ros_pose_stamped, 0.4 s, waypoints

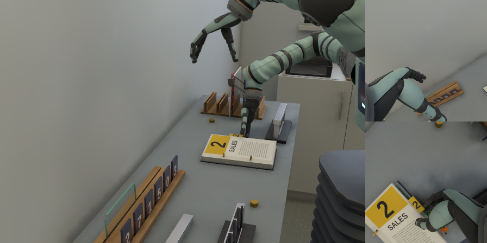R 370 -300 46, 22 87 -44, -8 -43 -90, 25, tips 13 22 105, 18 62 105, 3 59 105. L 483 -40 343, 0 0 -100, -100 0 0, 81, tips 13 10 103, 18 -89 104, 3 -90 105. Base. Camera 535 1004 571, 2 -93 -35, -100 -3 1
right_pose: {position: {x: 0.3700, y: -0.2998, z: 0.0459}, orientation: {x: -0.843, y: 0.092, z: -0.075, w: 0.524}}
right_gripper: {position: 0.0252}
right_thumb: {thumb_x: 0.0127, thumb_y: 0.0225, thumb_z: 0.1046}
right_index: {index_x: 0.0181, index_y: 0.0617, index_z: 0.1049}
right_middle: {middle_x: 0.0035, middle_y: 0.0588, middle_z: 0.1051}
left_pose: {position: {x: 0.4829, y: -0.0401, z: 0.3432}, orientation: {x: -0.708, y: 0.707, z: 0.001, w: 0.001}}
left_gripper: {position: 0.0806}
left_thumb: {thumb_x: 0.0127, thumb_y: 0.0103, thumb_z: 0.1033}
left_index: {index_x: 0.0178, index_y: -0.0891, index_z: 0.1043}
left_middle: {middle_x: 0.0034, middle_y: -0.0895, middle_z: 0.1052}
base: {forward: 0.0000, left: 0.0000, turn_left: 0.000}

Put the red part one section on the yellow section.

right_pose: {position: {x: 0.3820, y: -0.3978, z: 0.1269}, orientation: {x: -0.892, y: -0.089, z: -0.038, w: 0.441}}
right_gripper: {position: 0.0227}
right_thumb: {thumb_x: 0.0126, thumb_y: 0.0217, thumb_z: 0.1046}
right_index: {index_x: 0.0180, index_y: 0.0568, index_z: 0.1054}
right_middle: {middle_x: 0.0035, middle_y: 0.0568, middle_z: 0.1051}
left_pose: {position: {x: 0.4832, y: -0.0400, z: 0.3432}, orientation: {x: -0.708, y: 0.707, z: 0.001, w: 0.001}}
base: {forward: 0.0002, left: 0.0000, turn_left: 0.000}
